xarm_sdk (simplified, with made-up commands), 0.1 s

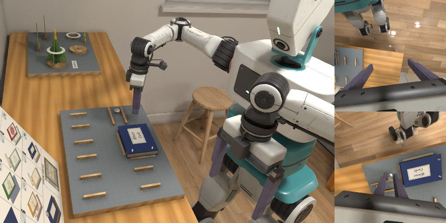R 296 -419 85, -1 -1 -100, 61 79 -1, 24. L 401 183 260, 0 0 -100, 0 100 0, 128. Base. Camera 872 478 792, -53 -65 -55, -82 56 12
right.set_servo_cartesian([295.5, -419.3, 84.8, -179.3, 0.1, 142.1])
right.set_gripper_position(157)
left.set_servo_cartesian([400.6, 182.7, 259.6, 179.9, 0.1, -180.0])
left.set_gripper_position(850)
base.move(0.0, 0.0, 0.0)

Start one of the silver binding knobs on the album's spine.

right.set_servo_cartesian([325.0, -376.3, 82.8, -179.8, 0.0, 156.1])
right.set_gripper_position(104)
left.set_servo_cartesian([400.4, 182.8, 259.6, 180.0, 0.1, -180.0])
